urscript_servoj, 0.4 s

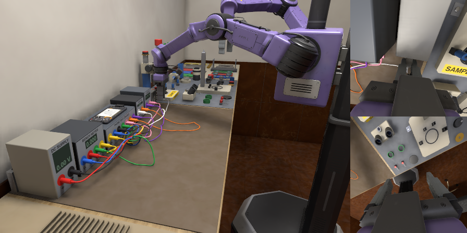R joints 139 39 61 106 94 104 -157, 447 -142 260, 0 0 -100, 0 -100 0, 94. L joints 113 -10 3 50 21 -73 48, 654 141 50, 2 0 -100, 31 -95 0, 16. Torso joints 636. Base. Camera -35 1086 412, 50 -78 -37, -84 -54 0
servoj([2.4306, 0.6733, 1.0636, 1.8417, 1.6442, 1.8169, -2.7364]) # right
rq_move(1) # right
servoj([1.9756, -0.1714, 0.0594, 0.8692, 0.3625, -1.2786, 0.8461]) # left
rq_move(212) # left
set_torso([0.636])
set_base([0.000, 0.000, 0.0000])

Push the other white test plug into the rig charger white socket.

servoj([1.9366, -0.1644, 0.0572, 0.7991, 0.3679, -1.3183, 0.8565]) # left
rq_move(254) # left
set_base([0.000, 0.000, 0.0001])
